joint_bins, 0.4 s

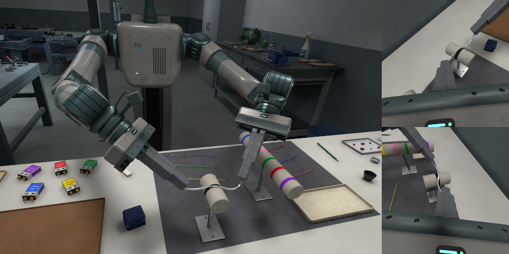R joints 75 3 -47 43 -95 67 -48, 865 85 969, 25 75 -61, 95 -31 0, 0. L joints 62 35 -37 81 -114 71 -10, 844 238 967, 59 -45 -67, -61 -79 0, 0. Torso joints 636. Camera 1260 36 1314, -88 14 -46, 13 99 5

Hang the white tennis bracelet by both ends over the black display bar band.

120 124 125 123 127 118 123 1 118 125 125 127 122 115 128 0 128
